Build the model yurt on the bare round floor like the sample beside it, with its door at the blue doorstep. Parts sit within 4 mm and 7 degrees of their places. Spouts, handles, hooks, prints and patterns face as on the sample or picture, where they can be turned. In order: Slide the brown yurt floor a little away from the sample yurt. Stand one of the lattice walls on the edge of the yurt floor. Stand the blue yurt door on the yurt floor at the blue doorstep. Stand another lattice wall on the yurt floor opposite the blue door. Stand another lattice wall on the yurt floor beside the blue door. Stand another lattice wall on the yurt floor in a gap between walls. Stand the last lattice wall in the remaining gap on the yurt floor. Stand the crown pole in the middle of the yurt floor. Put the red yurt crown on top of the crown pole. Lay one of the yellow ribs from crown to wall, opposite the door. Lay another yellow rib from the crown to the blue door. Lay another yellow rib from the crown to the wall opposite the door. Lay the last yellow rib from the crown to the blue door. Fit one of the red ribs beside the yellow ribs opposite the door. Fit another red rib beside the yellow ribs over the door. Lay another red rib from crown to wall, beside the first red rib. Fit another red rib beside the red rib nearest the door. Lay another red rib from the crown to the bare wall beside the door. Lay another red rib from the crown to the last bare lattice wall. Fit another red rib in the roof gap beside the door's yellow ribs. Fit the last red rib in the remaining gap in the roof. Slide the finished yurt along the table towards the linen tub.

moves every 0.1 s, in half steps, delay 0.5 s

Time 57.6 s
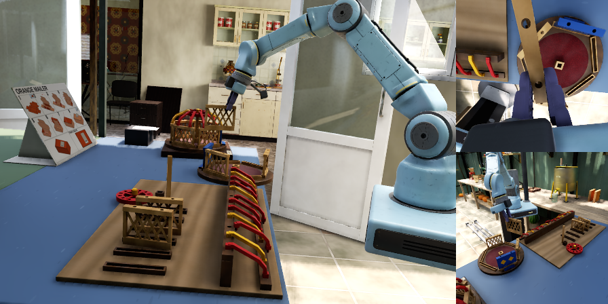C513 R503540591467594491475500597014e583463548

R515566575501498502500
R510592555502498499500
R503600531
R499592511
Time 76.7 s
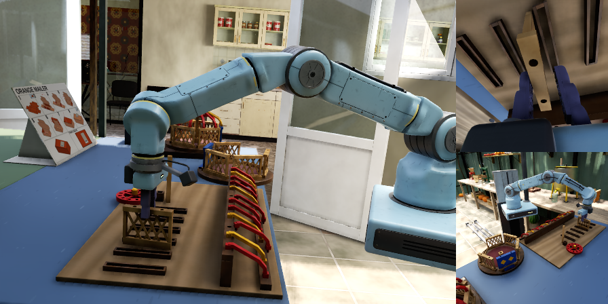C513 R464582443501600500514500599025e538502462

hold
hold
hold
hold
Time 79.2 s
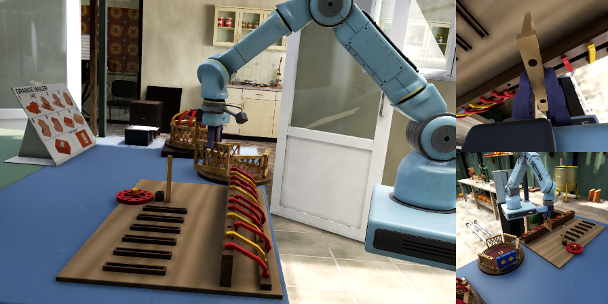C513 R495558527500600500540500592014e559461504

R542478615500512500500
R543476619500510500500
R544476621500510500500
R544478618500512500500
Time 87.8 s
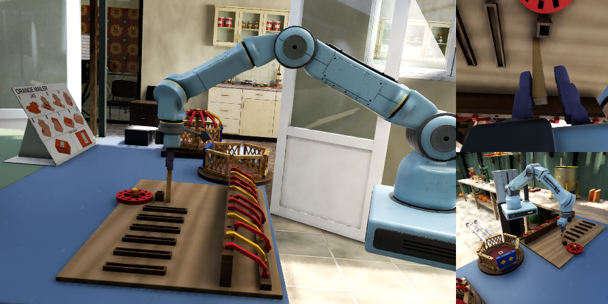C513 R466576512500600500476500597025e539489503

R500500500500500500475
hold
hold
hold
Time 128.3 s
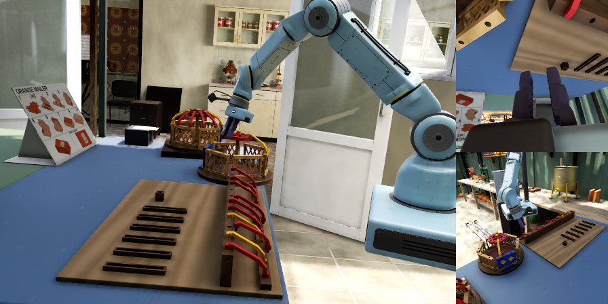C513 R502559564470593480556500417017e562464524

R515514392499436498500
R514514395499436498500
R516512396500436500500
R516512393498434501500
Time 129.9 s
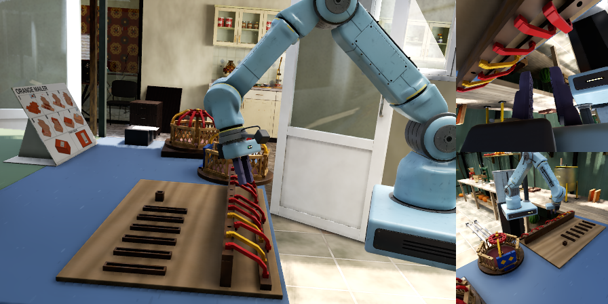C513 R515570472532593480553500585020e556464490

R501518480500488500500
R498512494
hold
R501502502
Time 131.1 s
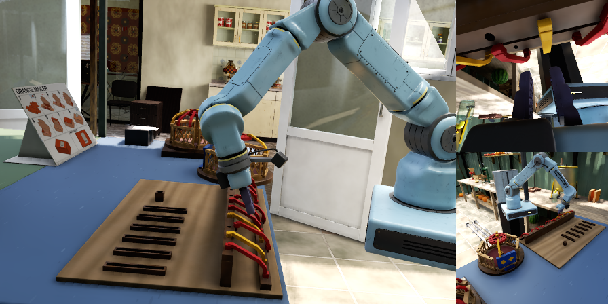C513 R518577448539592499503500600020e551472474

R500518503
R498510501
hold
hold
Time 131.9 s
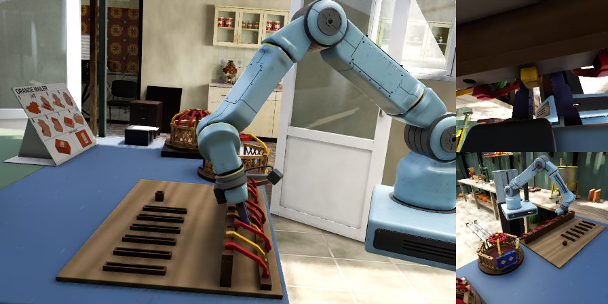C513 R517587452538592500503499600020e546478475

hold
hold
hold
hold
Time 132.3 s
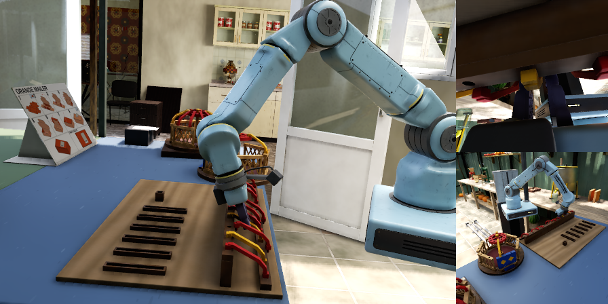C513 R517587453538592499503499600010e546478475

R500484500
R503466503
R504446520
R504434544
R507440578500498500500
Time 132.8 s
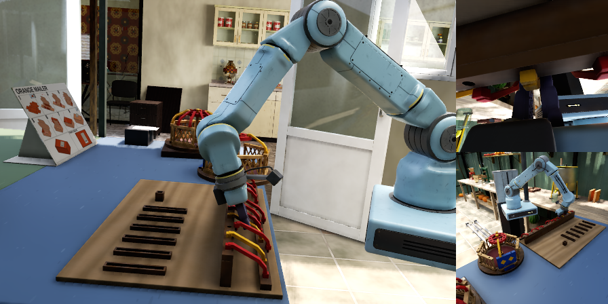C513 R517587453538592500503499600009e546478475

R511454607
R513468621499498498500
R512476627
R512480627500498500500
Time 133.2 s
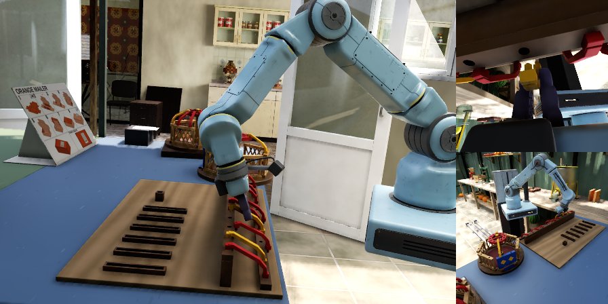C513 R517581454538593500503499600009e549473477

R514482626
R514482626500498500500
R512482627502496499500
R512482627
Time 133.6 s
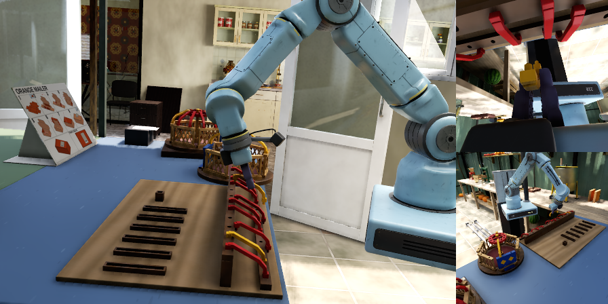C513 R519570475538593499502500600009e556464489

R511480626500498500500
R512480627
R513482624500498500500
R514482629
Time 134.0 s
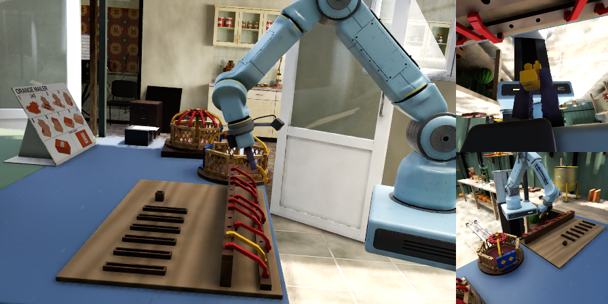C513 R522566503538593499501500600009e560460502

R514482626500498500500
R513482624500496500500
R512482627
R512480627
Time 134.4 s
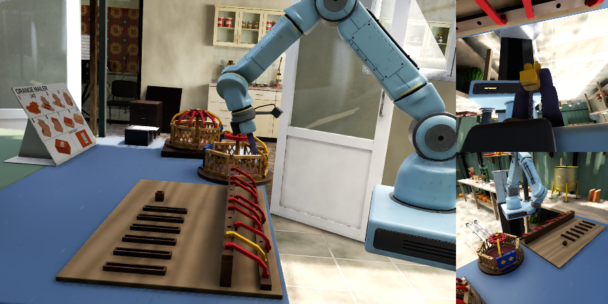C513 R524562530538592500499501600009e564459514

R513482624501498502500
R513484624
R511490620500498500500
R511504604
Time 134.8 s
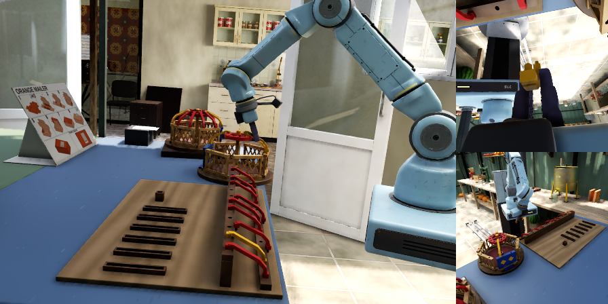C513 R527558558538592500497501600009e566462526

R508520586502498499500
R506534556
R503540531
R501528510
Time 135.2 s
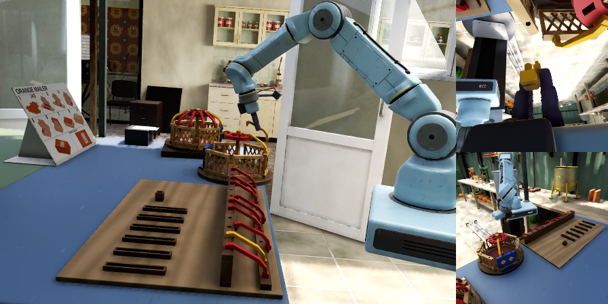C513 R530554586538593501496501600009e568468539

R498516501
hold
hold
hold
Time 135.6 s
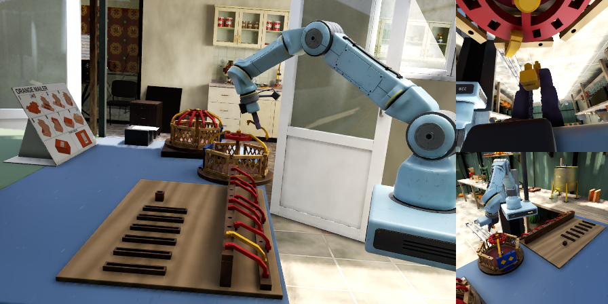C513 R532557604539592502494501600009e566479550

R502502499
R503506500500500503500
R506508500
R506510500500500503500
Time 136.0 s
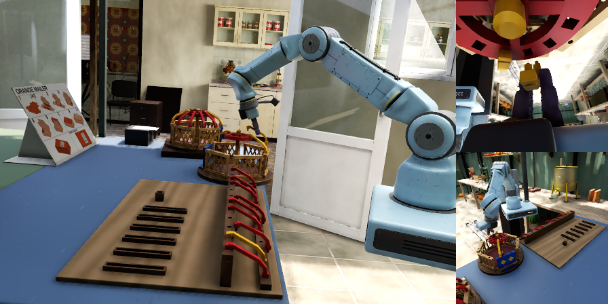C513 R532562606538592502494500600009e565482551

R506510500500500503500
R506510500
R506510500501502502500
R502512499
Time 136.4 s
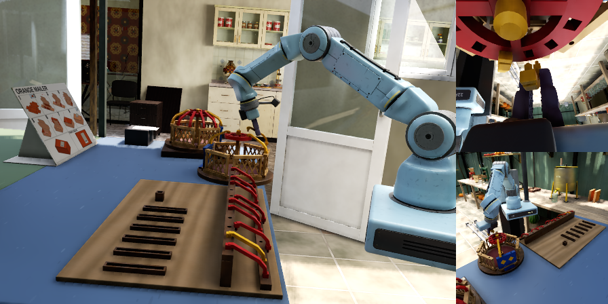C513 R532562606537593502494500600009e566481551

R500512500
R500512500
R500512500
hold
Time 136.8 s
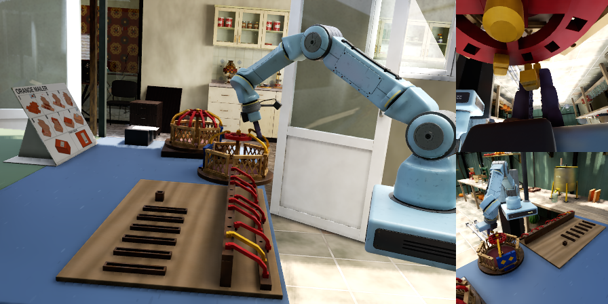C513 R534565606536593502495500600009e567481552

R500502500
hold
R500502500
hold
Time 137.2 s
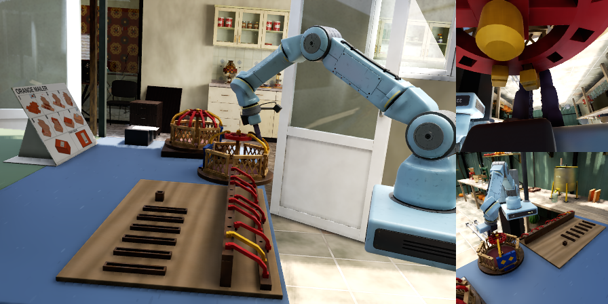C513 R534567606536593502495500600009e567482552

hold
R500502500498498501510
R500502500498498501508
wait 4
R500492497
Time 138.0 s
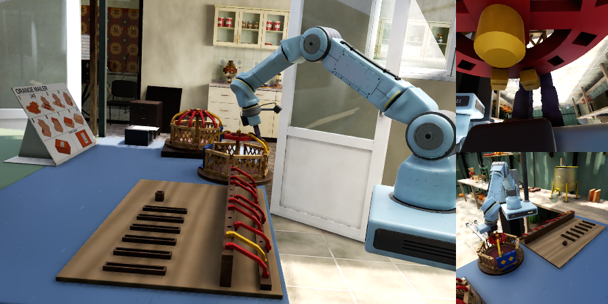C513 R534568606536593502495500600011e566482552

R499480496
R500462497
R500452494
R497460466500502500500
R493478431
R490494400
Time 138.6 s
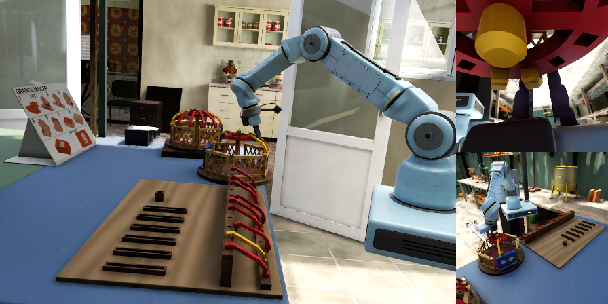C513 R534567606535594502494500600017e567482552

R490504384502502499500
R489508377
R487510379
R487512379499502498500
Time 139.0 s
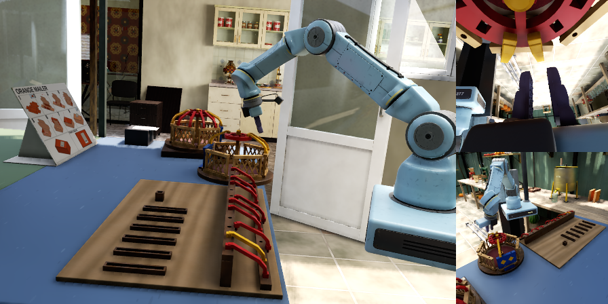C513 R534559602535594502495500600017e568476549

R487512379
R489512377
R489510380500502500500e496482453
R487510379
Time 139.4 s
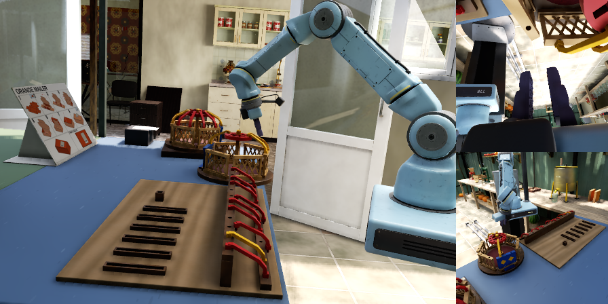C513 R532559578536593502496499600017e568466536

R487512379
R489512377499502498500
R489512377499502498503
R489510380
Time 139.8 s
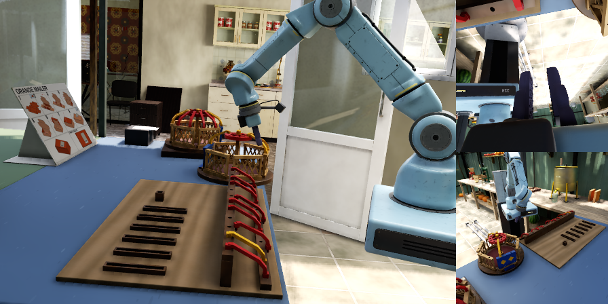C513 R529561552536593502497499600017e567460524

R487510379500502500500
R487512379
R487512379497502500500
R489510380
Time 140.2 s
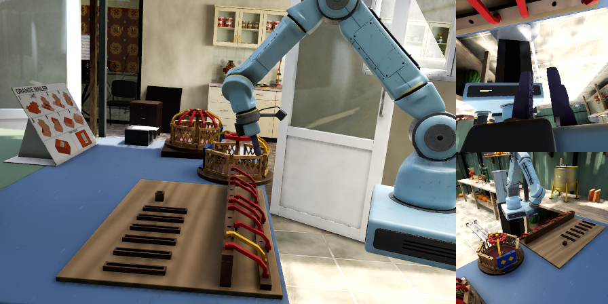C513 R526564525537593501498499600017e565458513

R490510379500502500500
R489512377
R487512376499502498500
R487512379
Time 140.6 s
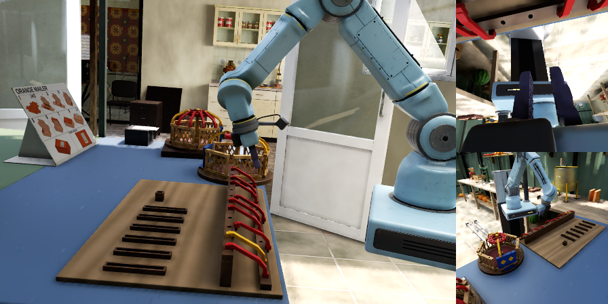C513 R524566498537593501499499600020e561459500

R489512380
R489510380500502500500
R490510384
R490514397
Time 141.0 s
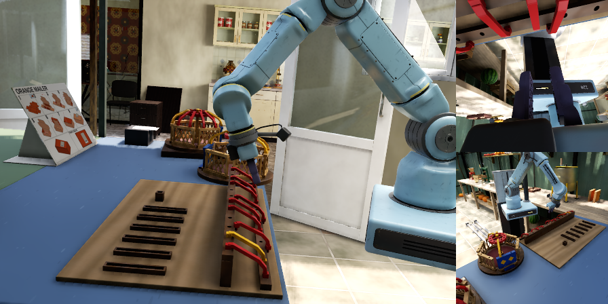C513 R521568472537593501501499600020e557462488

R492516414
R493518434497502500500
R495520454
R497516479
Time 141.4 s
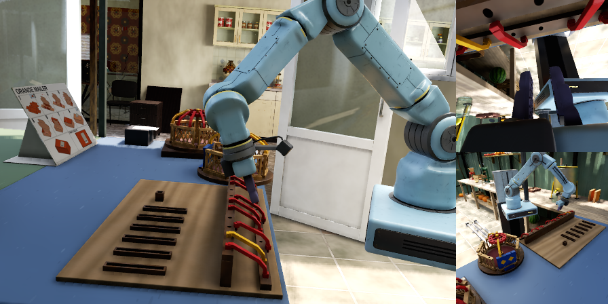C513 R519571445538593500502499600020e554468474

R499510493500500500500
R500504500
hold
hold
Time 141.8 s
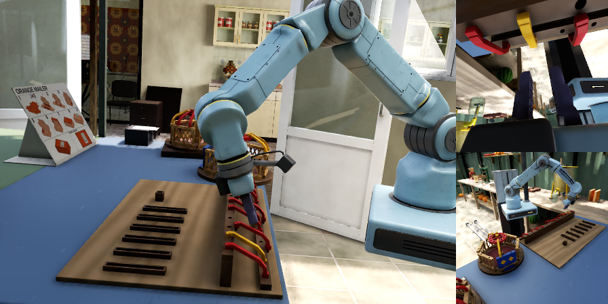C513 R517574426538592499503500600020e551476463

R500500500
R500502500
R499510508
R496518517
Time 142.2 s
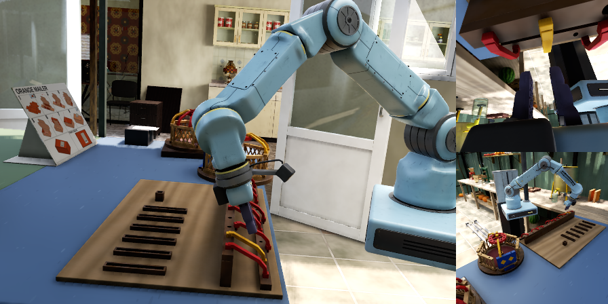C513 R517577423538592499503500600020e550479461

R494528518501500502500
R496534514
R501534510
R500528506
R500518503
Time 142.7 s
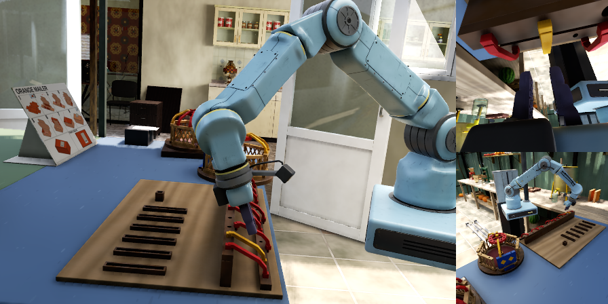C513 R517578424538592499503500600020e550479461

R500510503
R500504503
hold
R500500500500500500480
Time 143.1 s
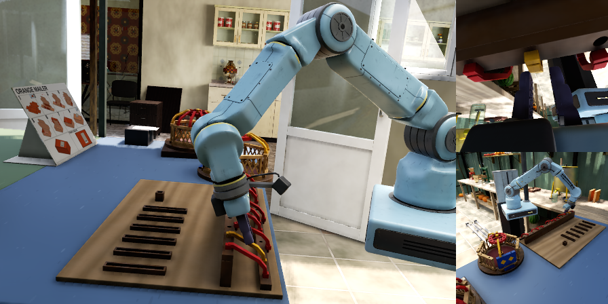C513 R516584427538593499503499600020e547482462

hold
hold
hold
hold
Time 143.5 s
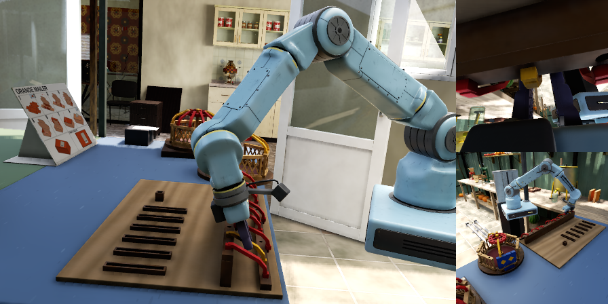C513 R516587428537593499503499600020e546483462

hold
hold
hold
R500484500
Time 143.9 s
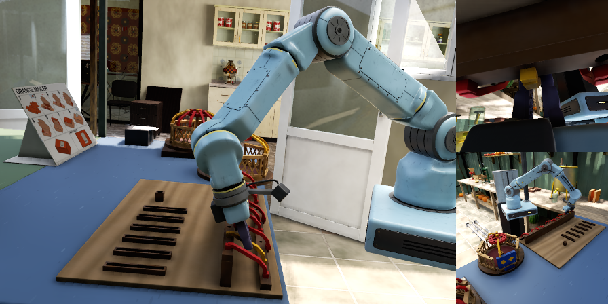C513 R516587428537593499503499600009e546483462

R498466501500502500500
R499444511500506500500
R498430528500514500500
R494432563500532500500
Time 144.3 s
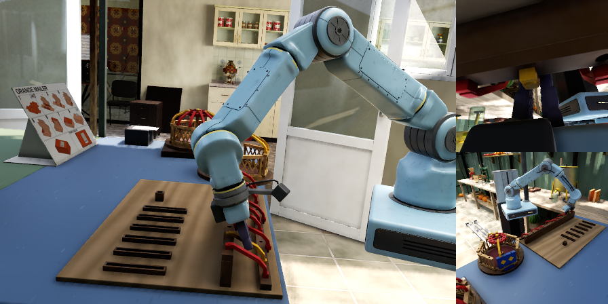C513 R516587428537593499503499600009e546483462

R492446594499548498500
R488466614499556498500
R487482620499560498500
R487490620500562500500
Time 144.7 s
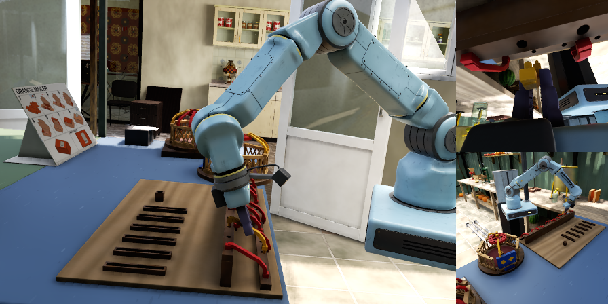C513 R516578429537593498507499600009e549479463

R487490622500562500500
R486492618500560500500
R485492619500560500500
R484492625500560500500
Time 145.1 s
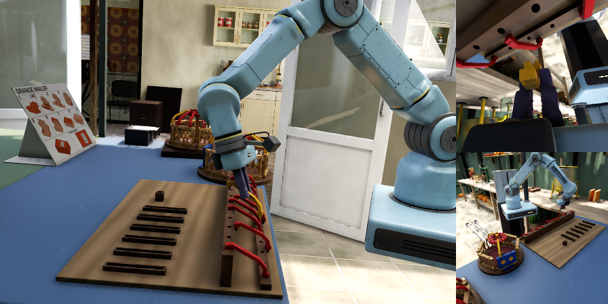C513 R514568450534593485541500591009e554467477

R486492624500560500500
R486492621500560500500
R486492624500562500500
R484492622500560500500
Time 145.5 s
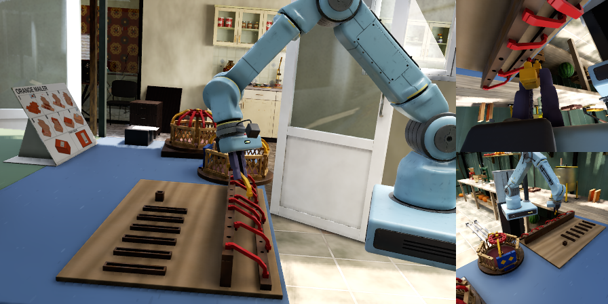C513 R511566476524593471578500563009e557462492

R484492622500560500500
R484492625501560502500
R484492625501560502500
R484490625500562500500
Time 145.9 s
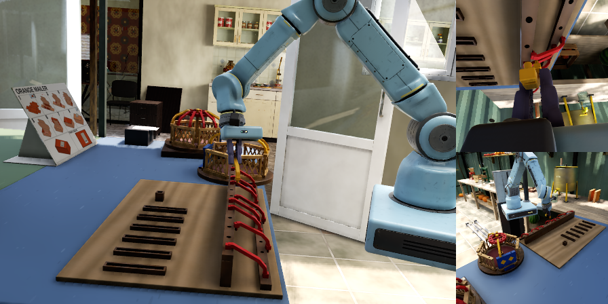C513 R508564503508593463598500521009e561460505

R485490627498562501500
R485492627500562503500
R485492627501560502500
R486492624500558500500
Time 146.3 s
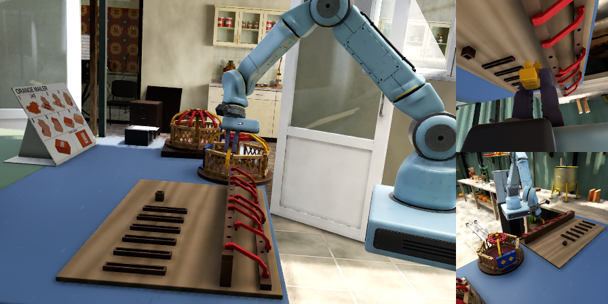C513 R504562533489593464595500470009e563462518

R485492627500560500500
R486492624500560500500
R489494621501558502500
R490498607501550502500
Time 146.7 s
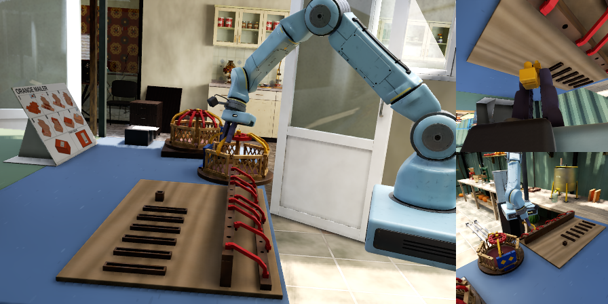C513 R501561558475593472575500434009e562465525

R491500590501544502500
R491508569500534500500
R494514548500522500500
R497514527503512500500
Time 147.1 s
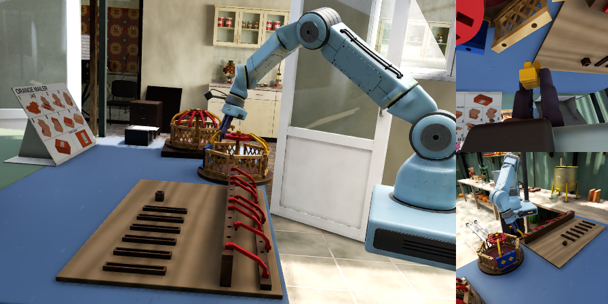C513 R498559589465593487534500406009e559475535

R498510507
R500506497500500500500
hold
R500500500
